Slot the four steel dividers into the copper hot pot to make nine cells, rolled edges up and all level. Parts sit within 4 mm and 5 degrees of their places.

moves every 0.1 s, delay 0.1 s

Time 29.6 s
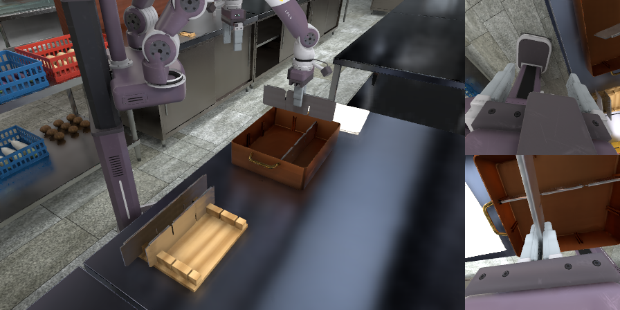C535 R559627505501600500445500416010e507523500 L502590551500600500538500407094e444499571

R500510502500501495500
R500515502501501495500
R500516501501500496500
R500516501
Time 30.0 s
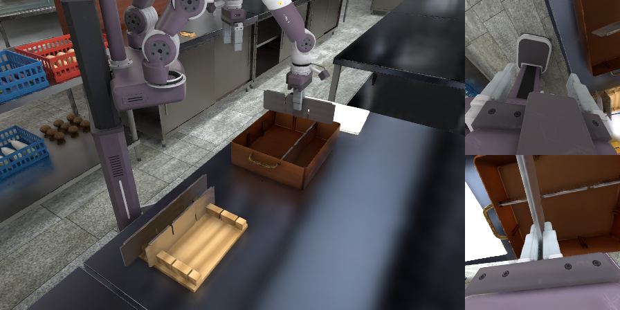C535 R560633505506600500444504417010e508525500 L502590551500600500538500407094e444499571

R498514501
R498511501
R499508501
R499505501
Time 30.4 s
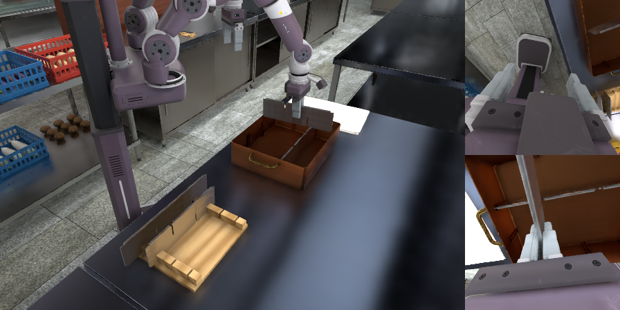C535 R560640505507600501444505417010e511529501 L502590551500600500538500407094e444499571

R498502501
R497500501
R496500501501500501500
R497501501501500502500
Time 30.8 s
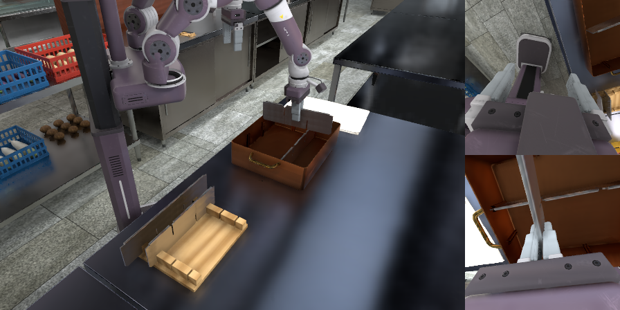C535 R559642505507600501445505417010e511530501 L502590551500600500538500407094e444499571

R498502501501500503500
R498502501501500503500
R498503501502500502500
R498505500
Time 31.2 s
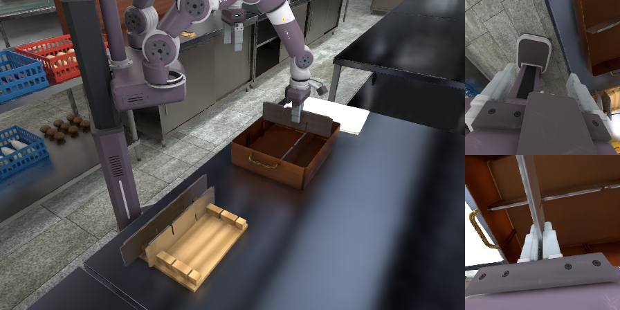C535 R560644505503600503444504417010e513532500 L502590551500600500538500407094e444499571

R498506499501500501500
R499508500
R499510500
R499510500
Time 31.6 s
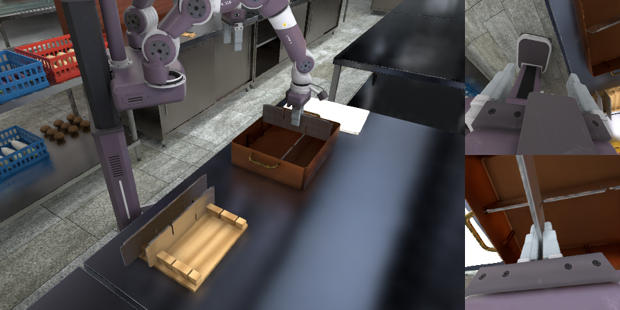C535 R560648505502600504444505417010e515536500 L502590551501600500538500407094e444499571

R499511500
R499512500
R499512501
R499512501
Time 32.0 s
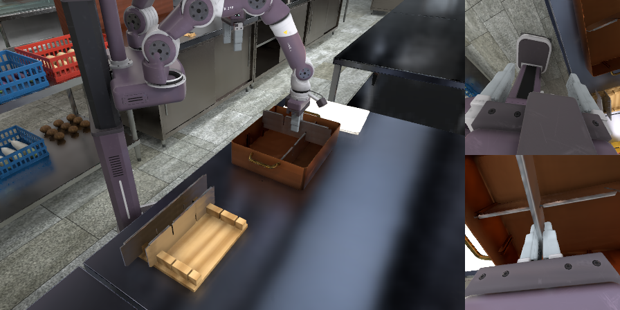C535 R560654505502600504444505417010e517541500 L502590551500600500538500407094e444499571

R499512500
R499512500
R498511501
R498508501
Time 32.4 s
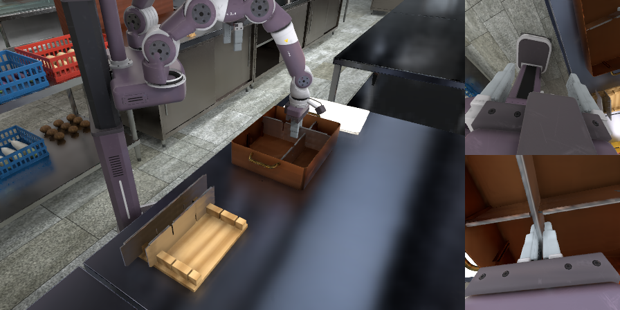C535 R560661505502600504444505417010e519546500 L502590551500600500538500407094e444499571

R499505500
R499502500
R499501500
hold
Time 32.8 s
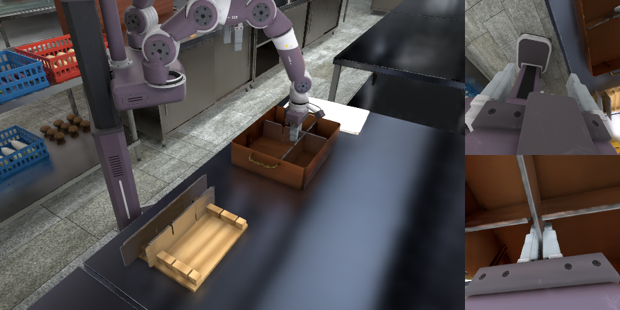C535 R560663505502600505444505417010e520548500 L502590551501600500538500407094e444499571

hold
hold
R499498500
hold
hold
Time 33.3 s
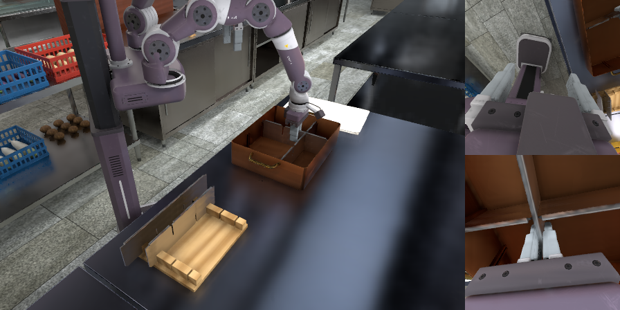C535 R560663505502600504444505417010e520548500 L502590551500600500538500407094e444499571

hold
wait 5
R499499500500500500514
hold
hold
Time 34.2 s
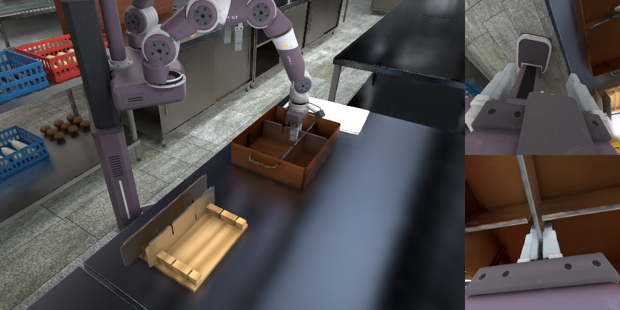C535 R560663505502600504445505417024e520548500 L502590551501600500538500407094e444499571

hold
R498495501
R498489501
R498477501
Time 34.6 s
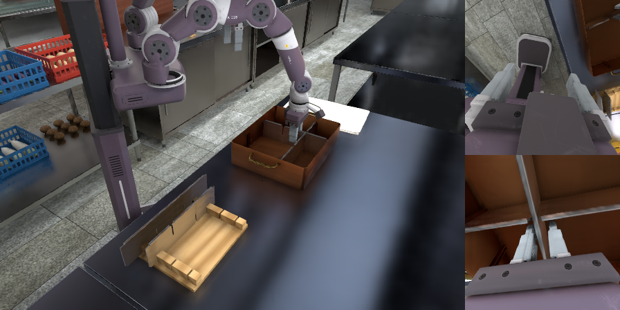C535 R560663505502600504444505417024e520547500 L502590551500600500538500407094e444499571

R498464501
R498454499500501500503
R496449497
R489456489499505501500
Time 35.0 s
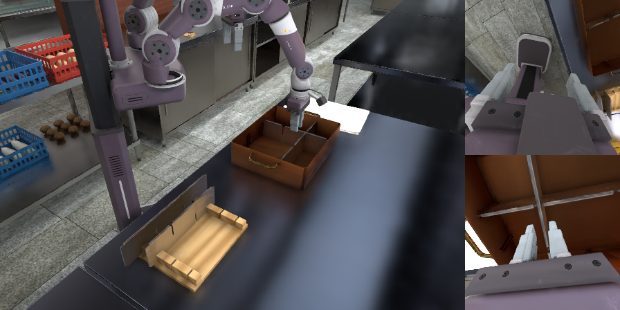C535 R560646505503600505444505417027e513532499 L502590551500600500538500407094e444499571

R479467476499510501500
R471480466500514501500
R467493461500516501500
R466500459499517501500
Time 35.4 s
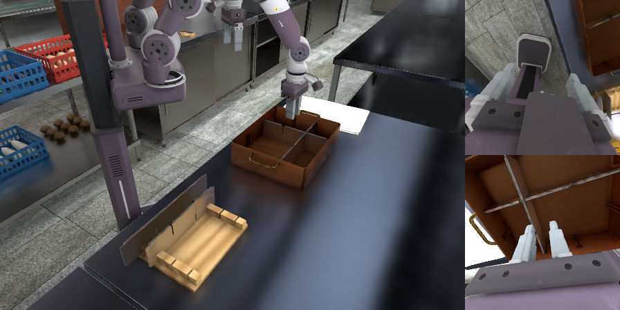C535 R550634493503600504431505428027e504521491 L502590551500600500538500407094e444499571

R466502459499516501500
R466502460499516501500
R465502459499517501500
R464502459499517501503
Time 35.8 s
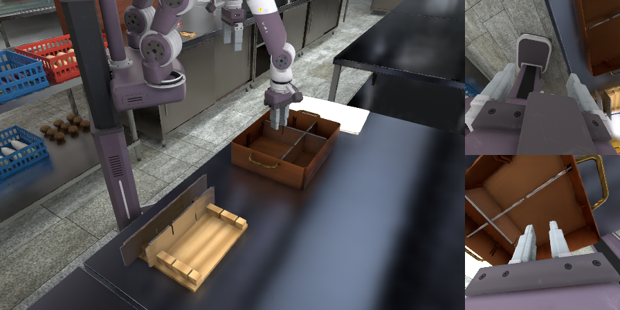C535 R536635475503600503415504447027e497517481 L502590551500600500538500407094e444499571

R465502459499517501500
R464502459499517501500
R465502459499516501500
R465502459499517502500
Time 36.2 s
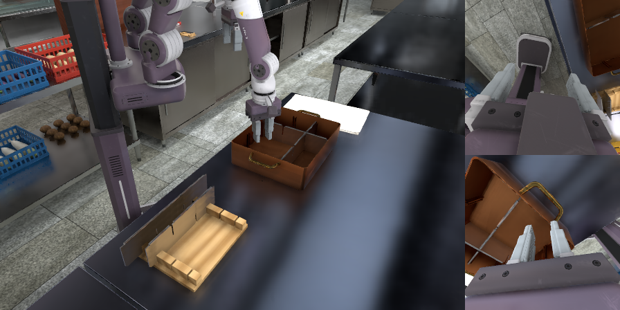C535 R521636457503600502405504470030e490516470 L502590551500600500538500407094e444499571

R465502459499517502500
R464502459498517501500
R464502459498517501500
R465501459499517501503
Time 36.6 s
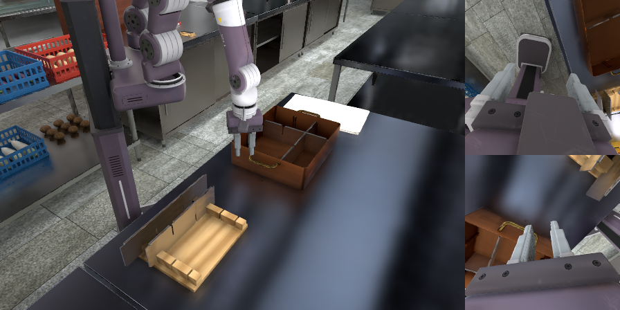C535 R506637440502600501400502495030e482516459 L502590551500600500538500407094e444499571

R465501459499517501500
R465502459499517502500
R465502459499517502500
R464502459499517501500
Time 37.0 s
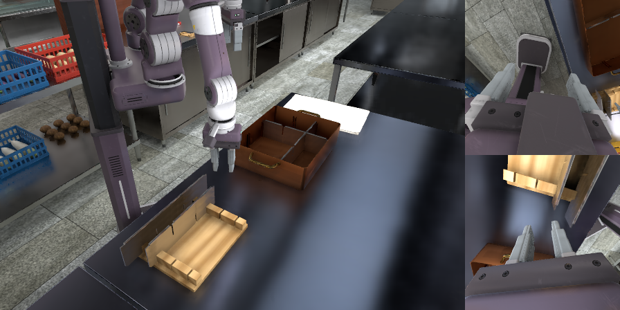C535 R491638422501600500402501521033e473519449 L502590551501600500538500407094e444499571

R464502459499517501500
R466502461500516501500
R467502463500515501500
R472501468499513501500
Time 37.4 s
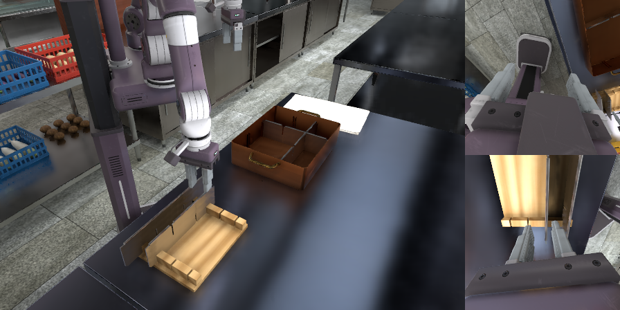C535 R477639404501600501410500544033e464523439 L502590551501600500538500407094e444499571

R479501478499510501500
R488500487499506501500
hold
hold
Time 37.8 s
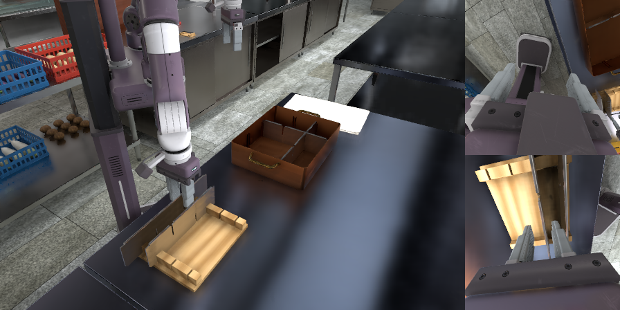C535 R469639395500600500417500555033e460525436 L502590551501600500538500407094e444499571

hold
hold
R499506500500500500497
R500513500500500500494
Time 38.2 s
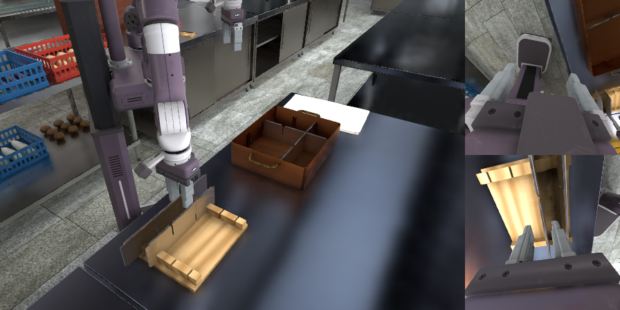C535 R469640395500600500417500555033e460526435 L502590551501600500538500407094e444499571

R500519501
R500523501
R500523500
R500520501500501500496
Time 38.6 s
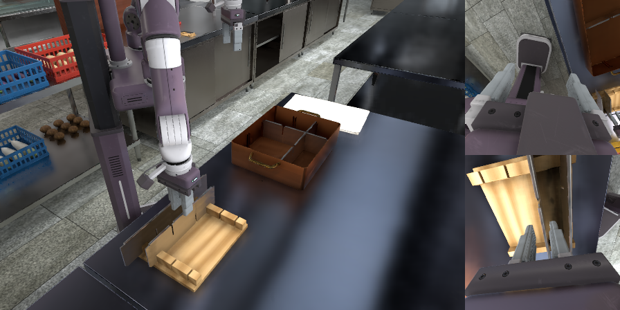C535 R470649395500600500417499555027e461533431 L502590551501600500538500407094e444499571

R500520501
R499520501
R499517501
R500513501
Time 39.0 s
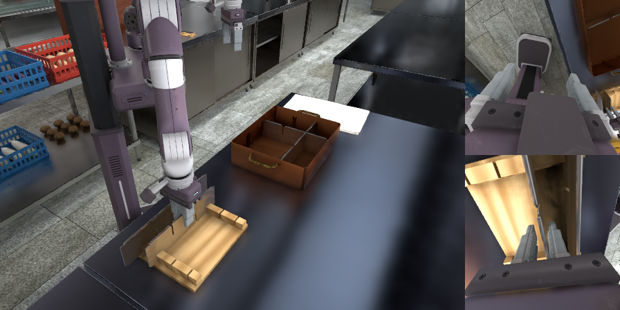C535 R469659395499600501417499556023e462540428 L502590551501600500538500407094e444499571

R500507500
hold
hold
R500498501499500500477
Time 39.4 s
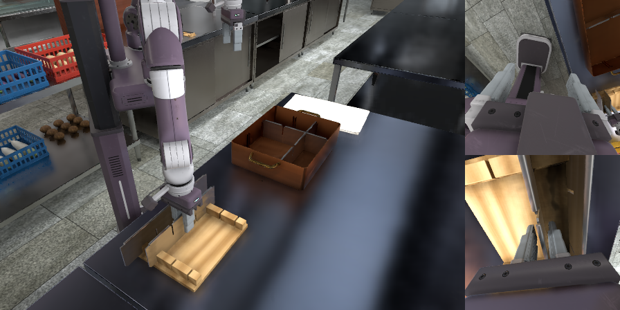C535 R470662395500600500417499556023e462542427 L502590551501600500538500407094e444499571

hold
hold
hold
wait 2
R499491501
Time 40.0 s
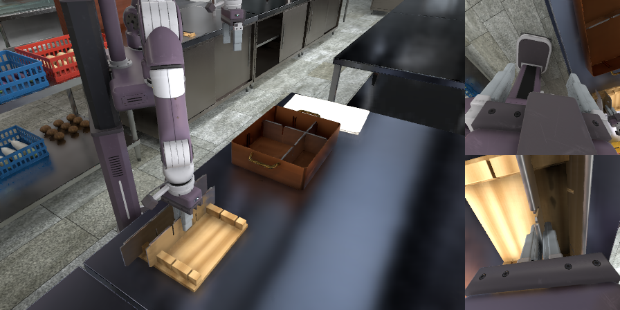C535 R470661395500600500417500556010e463542427 L502590551501600500538500407094e444499571

R499481501
R500468501
R500457502
R500450501 L499500502
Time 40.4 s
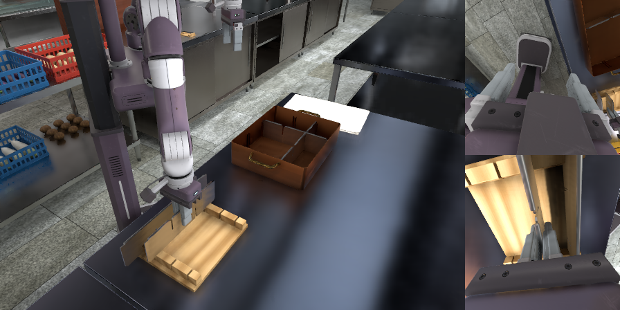C535 R470652395500600499417500556010e461532432 L502590551501600500538500407094e444499571

R501446502
R507450510501504500500
R515455519501510500500
R523470528501514500500
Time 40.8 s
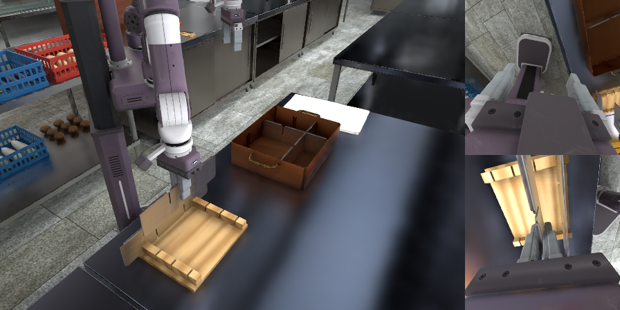C535 R471633397500600500419500558010e461521440 L502590551501600500538500407094e444499571

R529484534500517500500
R531494538500518499500
R532498538501519499500
R531499537501519499500
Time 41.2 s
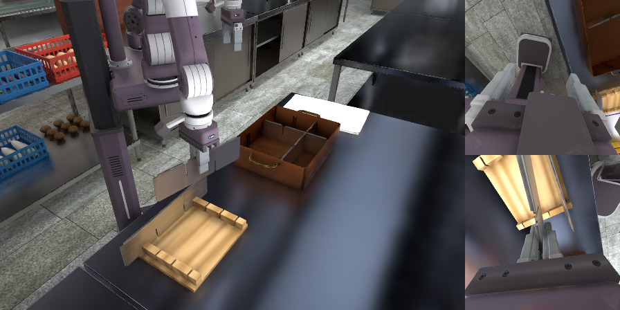C535 R484625413499600499438500579010e468512453 L502590551501600500538500407094e444499571

R531499538501519499500
R530499538501518499500
R531499537500518499500
R531499538500518499500
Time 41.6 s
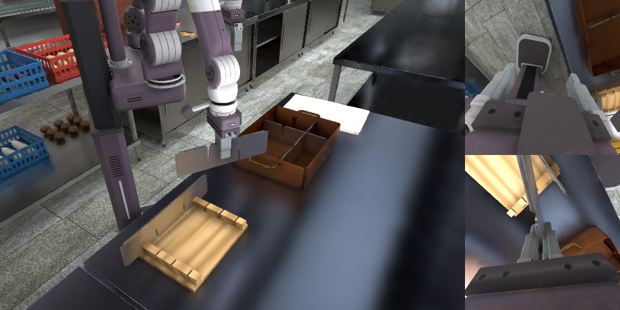C535 R498625429499600500463500593010e475510462 L502590551501600500538500407094e444499571

R531499538501519499500
R530499537501519499500
R530500538501518499500
R531500538501518499500
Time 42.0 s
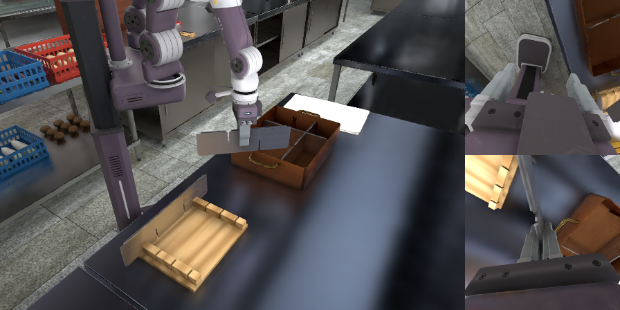C535 R510626443499600499488500599010e480510468 L502590551501600500538500407094e444499571

R531499537501518499500
R530498537501518499500
R530499538501519499500
R530499538500519499500
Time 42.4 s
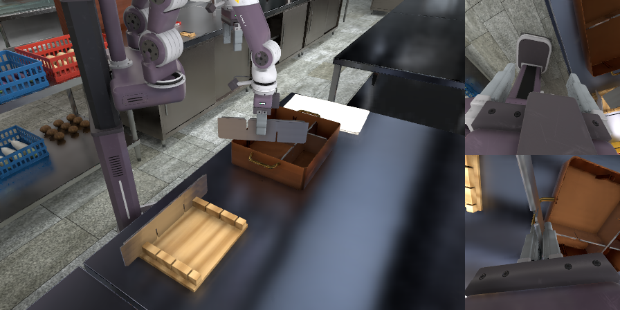C535 R526627461499600500520500598010e490512478 L502590551501600500538500407094e444499571

R530499538500518499500
R529498536501517498500
R527498533501517498500
R520499525501513499500
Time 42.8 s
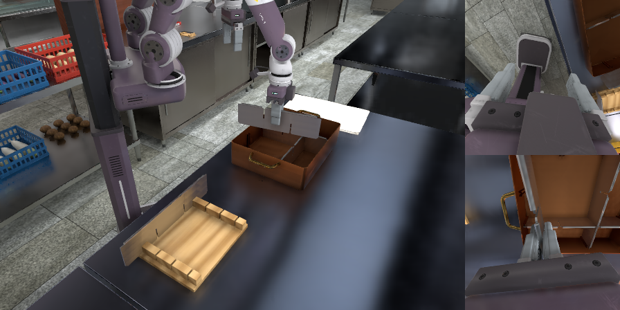C535 R539627476500600500546500589010e497515486 L502590552501600500538500407094e444499571

R514498518500508499500
R507498509500504499500
hold
hold
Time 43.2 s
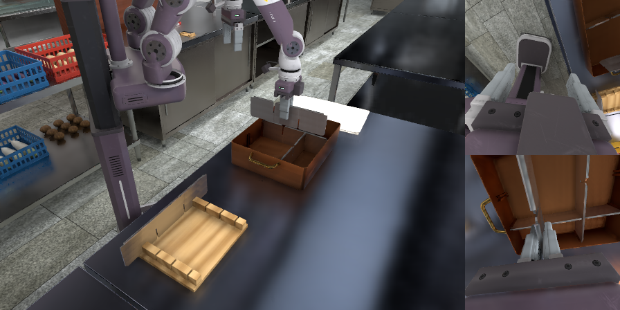C535 R544627482500600500555500583010e499517488 L502590551500600500538500407094e444499571

hold
R498503502498500498500
R497510502497500497500
R496514502497500498500
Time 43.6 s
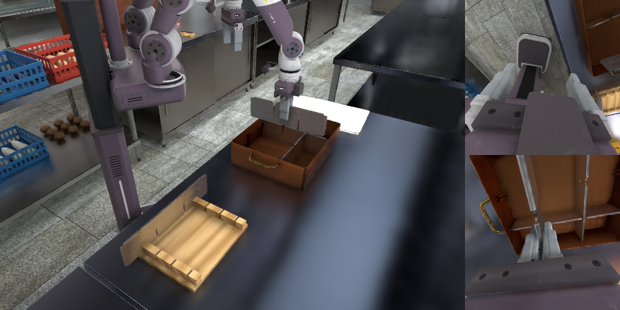C535 R544629482502600498555501583010e499517489 L502590551500600500538500407094e444499571

R496515501498500498500
R498516501
R499514501
R498511500
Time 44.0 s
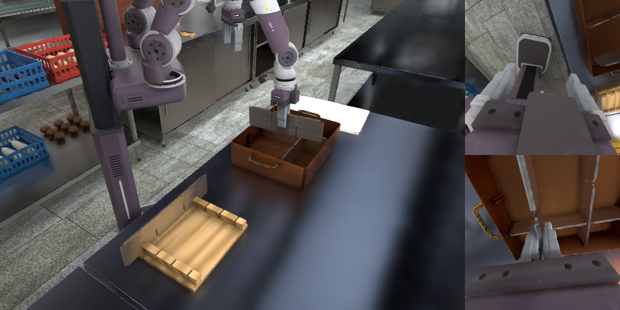C535 R543637483504600496555501583010e503522489 L502590551500600500538500407094e444499571

R498508500
R498505501
R498502501
R497500502500500500500
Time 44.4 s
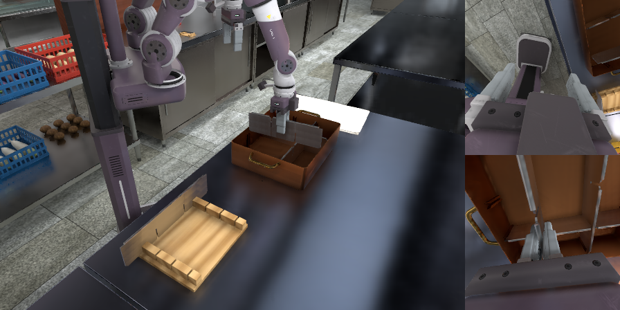C535 R543641483504600496555501583010e505524489 L502590551500600500538500407094e444499571

R497500502500500501500
R498501501501500502500
R499501501501500502500
R499502501501500502500
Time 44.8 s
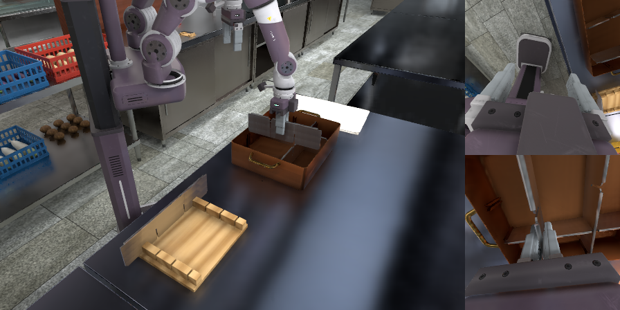C535 R543643483502600497555502583010e506526489 L502590551500600500538500407094e444499571

R499503500502500502500
R500504499
R500505499501500501500
R500508500
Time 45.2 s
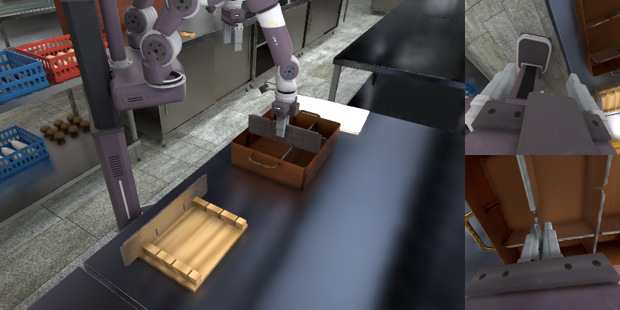C535 R543645483499600499555501583010e508528488 L502590551500600500538500407094e444499571

R500510500
R500510500
R500511500
R500512500
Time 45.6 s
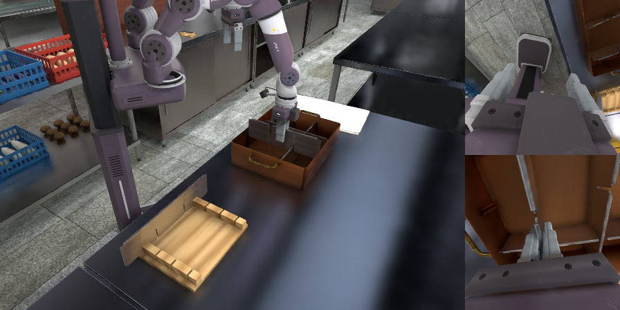C535 R543651483498600499555502583010e511533487 L502590552501600500538500407094e444499571

R500513500
R500513500
R500513500
R500512500
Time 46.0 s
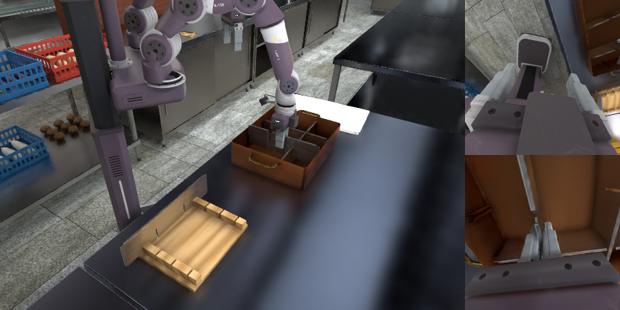C535 R543658483498600499555502583010e513538487 L502590552501600500538500407094e444499571

R500511500
R500508500
R500505500
R500503500
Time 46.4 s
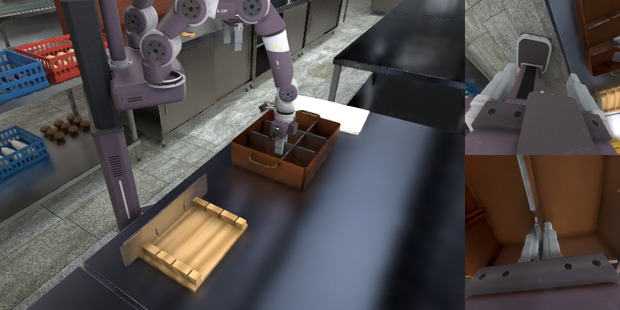C535 R543663483498600500555502583010e515542487 L502590551501600500538500407094e444499571

R500501500
R500501500
hold
hold
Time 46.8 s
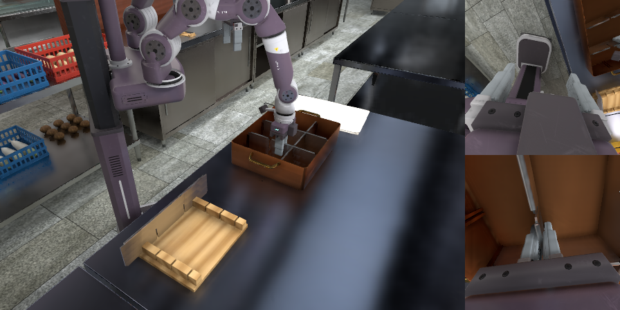C535 R543663483498600499555501583010e515542486 L502590552501600500538500407094e444499571

R500498500
hold
hold
hold
R499498500
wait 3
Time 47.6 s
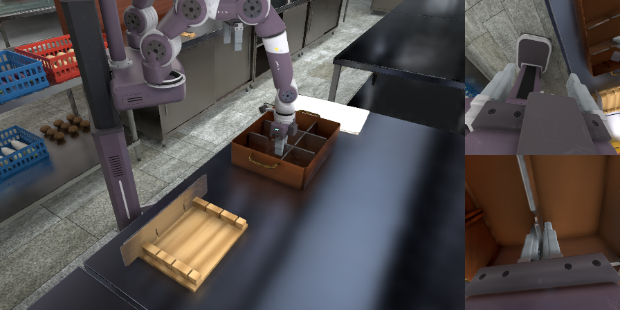C535 R543663483499600499555501583010e515542487 L502590551501600500538500407094e444499571

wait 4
R499499501500500500514
hold
hold
hold
